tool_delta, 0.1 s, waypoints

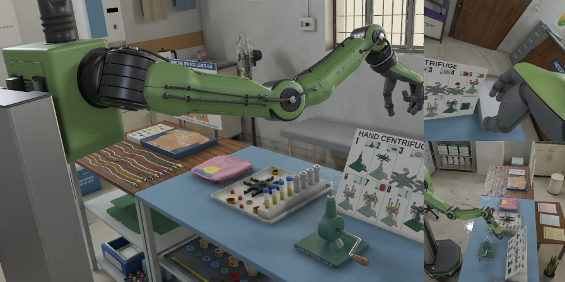R 466 354 1102, 0 100 0, 100 0 10, 38, tips 15 20 124, 23 74 125, 6 73 125, -10 40 66. Base. Camera 791, -3 33 94, 100 10 0

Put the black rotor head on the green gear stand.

R502500500500500500501t500500500i500500500m500500500r500499501 B500500656
